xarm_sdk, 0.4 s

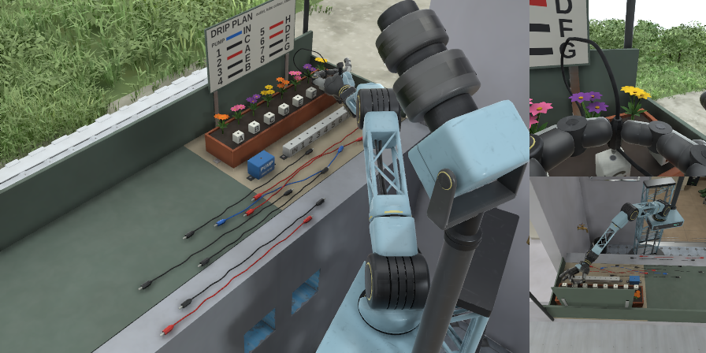R 655 -953 1068, 73 -68 -10, -68 -73 0, 7, tips 0 -17 158, 30 95 176, 0 13 159, -30 94 176. Camera -88 957 2276, 36 -67 -65, -88 -47 0
arm.set_servo_cartesian([655.0, -953.3, 1068.1, -178.0, -84.4, -44.8])
arm.set_gripper_position(38)
arm.move_thumb(0.0, -17.4, 157.5)
arm.move_index(30.3, 94.6, 176.4)
arm.move_middle(0.0, 12.6, 159.1)
arm.move_ring(-30.3, 94.5, 175.8)

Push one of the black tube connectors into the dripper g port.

arm.set_servo_cartesian([654.8, -950.5, 1064.2, -200.8, -84.3, -22.1])
arm.set_gripper_position(0)
arm.move_thumb(0.0, -0.8, 147.2)
arm.move_middle(0.0, -13.3, 142.6)
